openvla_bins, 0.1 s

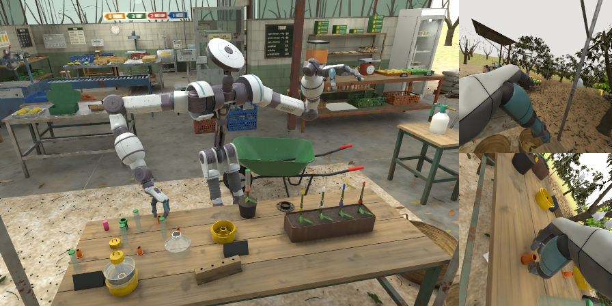R -398 354 1625, -9 99 13, 90 13 -41, 32, tips 21 32 153, 33 84 155, 9 84 154. L 653 -393 1601, 27 83 -49, -89 41 20, 119, tips 21 14 152, 30 -130 154, 6 -130 154. Base. Camera 1041, -2 -91 -42

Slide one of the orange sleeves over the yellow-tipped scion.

128 132 129 128 128 128 47 128 128 128 128 128 128 128 128 128 128 128 128 128 128 128 255 128 128 128 128 128 128 128 128 128 128 128 128
